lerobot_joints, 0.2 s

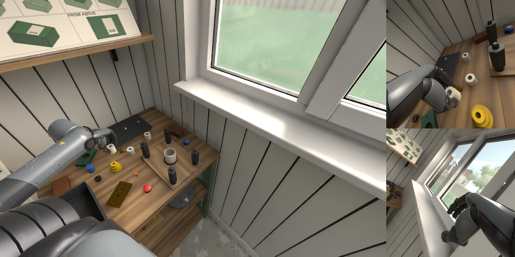R joints -33 64 77 118 133 -76 -28, 362 -441 445, 43 37 -82, 64 52 57, 44, tips 16 16 123, 26 76 124, 6 77 125, -13 40 66. L joints -44 52 32 118 53 -52 19, 346 597 79, 2 -3 -100, -92 -39 -1, 22, tips 16 -26 123, 25 -65 125, 6 -64 125, -13 -42 57. Torso joints 705. Base. Head 30 42. Camera 122 42 617, 64 37 -67, 50 -87 0
{"right_j1.pos": -32.9, "right_j2.pos": 63.6, "right_j3.pos": 77.4, "right_j4.pos": 117.6, "right_j5.pos": 132.5, "right_j6.pos": -76.5, "right_j7.pos": -28.1, "right_grip.pos": 46, "right_thumb_x.pos": 16.1, "right_thumb_y.pos": 16.3, "right_thumb_z.pos": 123.0, "right_index_x.pos": 26.2, "right_index_y.pos": 76.3, "right_index_z.pos": 124.2, "right_middle_x.pos": 5.6, "right_middle_y.pos": 77.0, "right_middle_z.pos": 124.6, "right_ring_x.pos": -13.1, "right_ring_y.pos": 40.4, "right_ring_z.pos": 66.3, "left_j1.pos": -44.1, "left_j2.pos": 51.6, "left_j3.pos": 31.9, "left_j4.pos": 117.5, "left_j5.pos": 52.7, "left_j6.pos": -52.3, "left_j7.pos": 19.2, "left_grip.pos": 23, "left_thumb_x.pos": 16.4, "left_thumb_y.pos": -26.4, "left_thumb_z.pos": 123.4, "left_index_x.pos": 25.2, "left_index_y.pos": -65.1, "left_index_z.pos": 124.8, "left_middle_x.pos": 5.6, "left_middle_y.pos": -64.3, "left_middle_z.pos": 124.7, "left_ring_x.pos": -13.5, "left_ring_y.pos": -42.1, "left_ring_z.pos": 57.0, "t1.pos": 705.1, "forward.pos": 0.0, "left.pos": 0.0, "turn_left.pos": 0.0, "pan.pos": 29.9, "tilt.pos": 42.0}

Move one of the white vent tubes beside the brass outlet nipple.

{"right_j1.pos": -33.0, "right_j2.pos": 63.6, "right_j3.pos": 77.4, "right_j4.pos": 117.7, "right_j5.pos": 132.5, "right_j6.pos": -76.4, "right_j7.pos": -28.1, "right_grip.pos": 46, "right_thumb_x.pos": 15.7, "right_thumb_y.pos": 15.6, "right_thumb_z.pos": 123.0, "right_index_x.pos": 26.7, "right_index_y.pos": 77.1, "right_index_z.pos": 124.1, "right_middle_x.pos": 5.6, "right_middle_y.pos": 77.6, "right_middle_z.pos": 124.1, "right_ring_x.pos": -13.4, "right_ring_y.pos": 41.1, "right_ring_z.pos": 65.6, "left_j1.pos": -44.9, "left_j2.pos": 46.8, "left_j3.pos": 30.2, "left_j4.pos": 116.3, "left_j5.pos": 46.1, "left_j6.pos": -50.6, "left_j7.pos": 23.3, "left_grip.pos": 7, "left_thumb_x.pos": 20.8, "left_thumb_y.pos": -57.1, "left_thumb_z.pos": 111.6, "left_index_x.pos": 24.2, "left_index_y.pos": -47.4, "left_index_z.pos": 118.7, "left_middle_x.pos": 5.6, "left_middle_y.pos": -49.5, "left_middle_z.pos": 117.5, "left_ring_x.pos": -13.2, "left_ring_y.pos": -41.3, "left_ring_z.pos": 57.5, "t1.pos": 705.1, "forward.pos": 0.0, "left.pos": 0.0, "turn_left.pos": 0.0, "pan.pos": 29.9, "tilt.pos": 42.0}
